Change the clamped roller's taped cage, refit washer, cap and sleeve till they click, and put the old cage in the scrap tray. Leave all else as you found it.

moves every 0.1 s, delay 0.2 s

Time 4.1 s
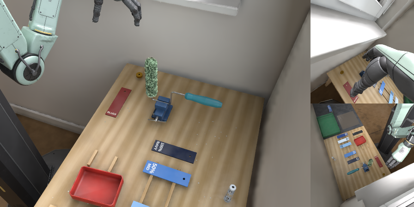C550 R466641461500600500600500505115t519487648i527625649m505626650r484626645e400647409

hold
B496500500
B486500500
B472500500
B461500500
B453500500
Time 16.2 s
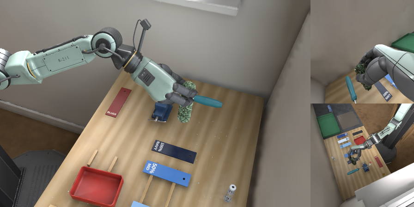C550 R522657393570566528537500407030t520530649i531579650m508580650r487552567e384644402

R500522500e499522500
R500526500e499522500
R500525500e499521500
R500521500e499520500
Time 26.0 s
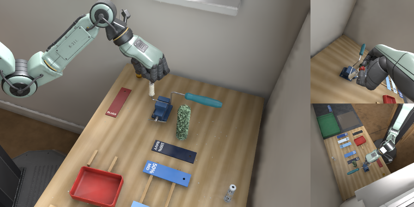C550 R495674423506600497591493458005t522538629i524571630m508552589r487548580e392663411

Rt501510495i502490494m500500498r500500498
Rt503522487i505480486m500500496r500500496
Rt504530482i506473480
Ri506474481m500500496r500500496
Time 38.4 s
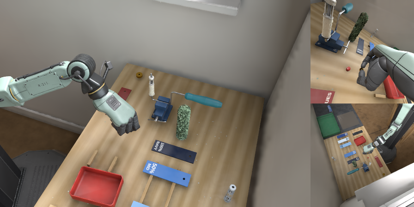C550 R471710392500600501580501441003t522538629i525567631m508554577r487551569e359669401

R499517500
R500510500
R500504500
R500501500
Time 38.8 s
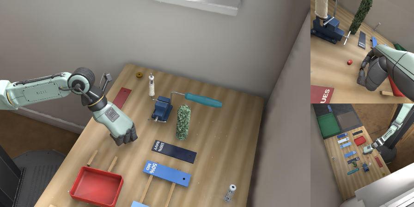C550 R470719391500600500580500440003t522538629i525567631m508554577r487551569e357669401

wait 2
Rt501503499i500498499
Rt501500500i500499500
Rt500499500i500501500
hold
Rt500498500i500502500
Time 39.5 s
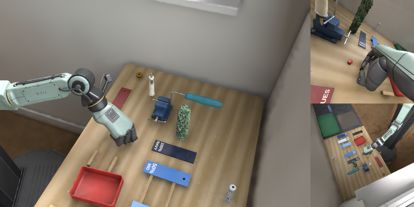C550 R470719391500600500580500440003t522538629i525567631m508554577r487551569e357669401

Rt500498500i500502500
Rt500495500i499507500m500500501
Rt500493500i498512500m500499506r500498505
Ri498511500m500499508r500499506
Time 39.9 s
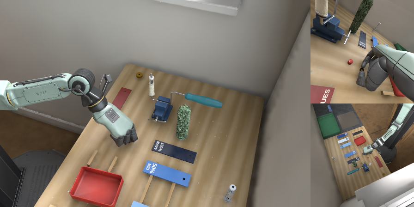C550 R470719391500600500580500440007t522535629i525569631m508554577r487551569e357669401

Ri499508500m500499508r500499507
Rt500501500i499505500m499500506r500499506
Rt501502500r500499505
R500497500t501502500m500500502r500499503
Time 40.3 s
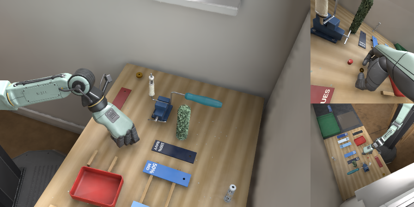C550 R470719391500600500580500440018t522529629i523581630m508552586r487550576e357669401

R500492500m500500501
R500482501500501499500t500501500i500499500
R500471502501501499500i500498500
R501463505504504497500
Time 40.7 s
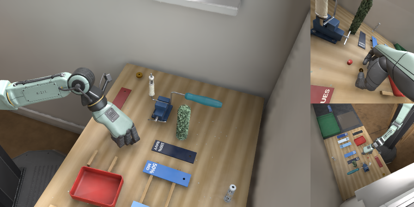C550 R470716391500600500580500440017t522531629i523583630m508552589r487548579e357669401

R504459509508507494500
R505460513510509492500
R506465515510511491500
R506470516510511490500
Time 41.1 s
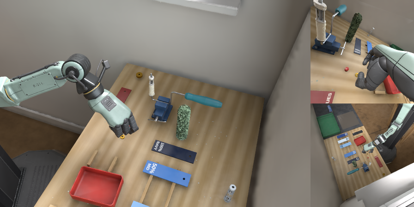C550 R471700395508599508575499434016t522531629i523581630m508552589r487548579e359669401

R507473517510511490500
R507476517509511490500
R508477517509511489500
R508480518509510488500
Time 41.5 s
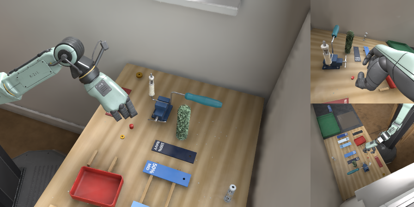C550 R475686402525595520562500422016t522531629i523581630m508552589r487548579e360669401

R509481518508510488500
R509483518507511488500
R510485518507511487500
R512488519506510487500
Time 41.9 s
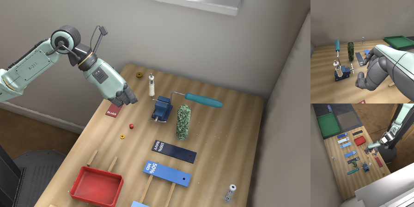C550 R479677410546585525549500413016t522531629i523581630m508552589r487548579e361669402

R514491519505511487500
R516496518505510488500
R519503517504508489500
R520510513503506493500
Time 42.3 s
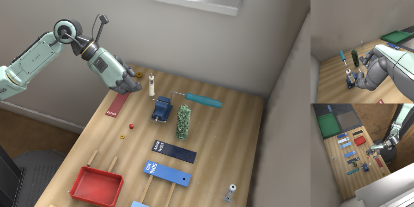C550 R486671418565572522533499406016t522532629i523581630m508552589r487548579e364669403

R519515509502503497500
R515516505
R511513502
R507507501
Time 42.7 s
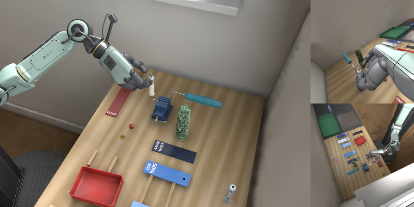C550 R494675423573566520526500403016t522532629i523581630m508552589r487548579e368669405

hold
hold
hold
Rt500502500i500497500
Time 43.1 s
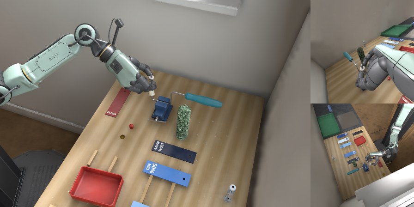C550 R497679424573565520526501403016t522532629i523581630m508552589r487548579e370669406

Rt500504500i501495500
hold
Rt500503500i501495500
Rt500502500i500495500
Rt500502500i500495500
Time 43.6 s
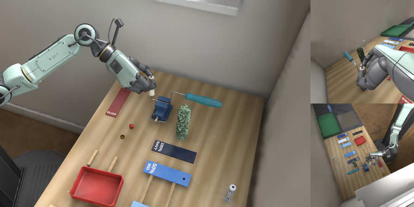C550 R497679424573565520526501404010t522535629i524576630m508552589r487548579e370669406

Rt500502500i500495500
Rt500503500i501495500
Rt500499500i500499500
Rt500501499i500498499m500500499r500500499
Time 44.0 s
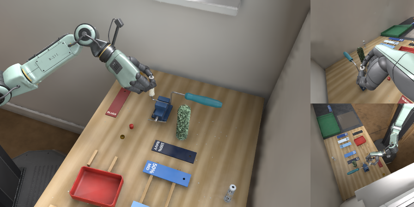C550 R497679424573565520526501404005t522537629i524571631m508552589r487548579e370669406

Rt500504497i500496497m500500496r500500497
Rt501506497i501495497r500500496
R500497500m500500496
R500492500t501506499i501494498m500500496r500500497
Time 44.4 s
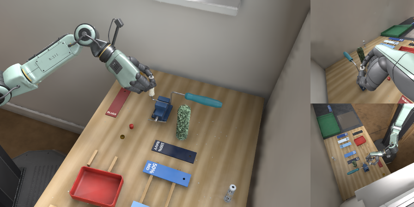C550 R497679424573566520526501404004t522538628i524570630m508552586r487548577e370669406

R500483500m500500496r500500497
R500473500m500500496r500500497
R500466500m500500496r500501497
R500464500r500501497
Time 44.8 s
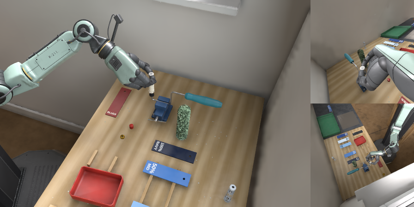C550 R497671424573565520526500404004t523538629i524570631m508553581r487548573e372668407

R500464500m500500497r500501497
R501465500
R500470500m500501498r500501498
R500479500
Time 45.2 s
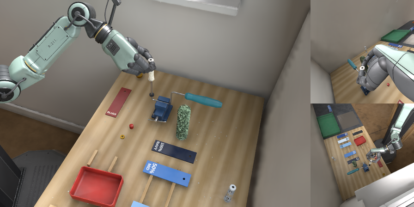C550 R497656424573566520526501404004t523538629i524570631m508553577r487550569e378667410

R500489500
R500496500r500501499
hold
hold
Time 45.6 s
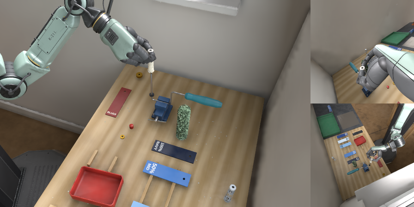C550 R497650424573566520526501404004t523538629i524570631m508554576r487551568e382666412

R498502496499501500500
R494503490499503500500
R489506482500507500500
R484509474500510501500
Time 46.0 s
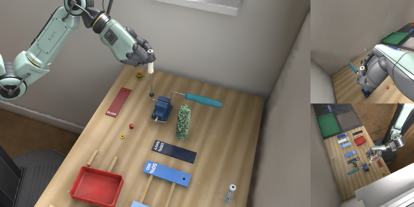C550 R496650422573566518524500403004t523538629i524570631m508554576r487551568e380666411

R480511466500512501500
R477513461500514501500
R476514459500515501500
R477515459500516501500
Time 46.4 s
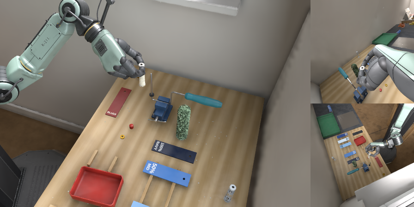C550 R487655407574567505507500400004t523538629i524570631m508554576r487551568e373668407

R478516459500517501500
R478516459500517501500
R479516459499517501500
R479517458499517501500
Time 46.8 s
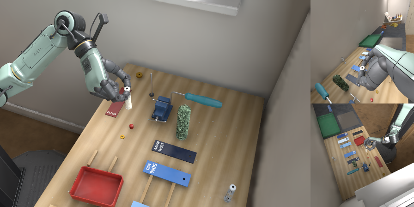C550 R477662388573567488483501402004t523538629i524570631m508554576r487551568e366669403

R480517458500517500500
R480518459500518500500
R481519459499518500500
R482521459499518500500
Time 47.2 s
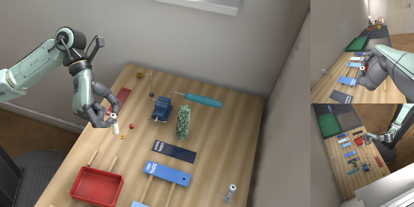C550 R467669369567567470458501409004t523538629i524570631m508554576r487551568e362669401

R482523460499517500500
R483525462499516500500
R485528466499515499500
R487530471499512499500
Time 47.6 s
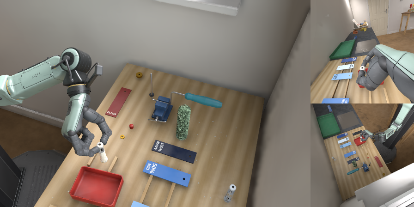C550 R459679351558567453437500422004t523538629i524570631m508554576r487551568e361669401

R492531483499507500500
R497531494
R500526500
R500520501
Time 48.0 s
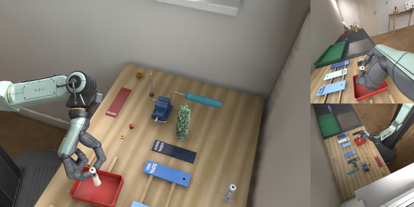C550 R455693342553565446428500430004t523538629i524570631m508554576r487551568e360669401

R500513501
R500508500
R500504500
hold
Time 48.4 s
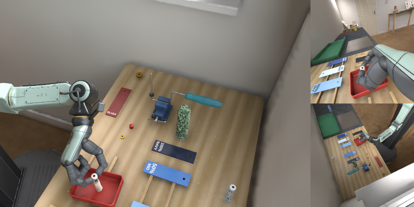C550 R455699342553565446429500430004t523538629i524570631m508554576r487551568e359669401

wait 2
Rt500503499i501497499
R500501500t499500500i500499500
Rt500499500i500501500
Rt500499500
Rt500499500i500501500
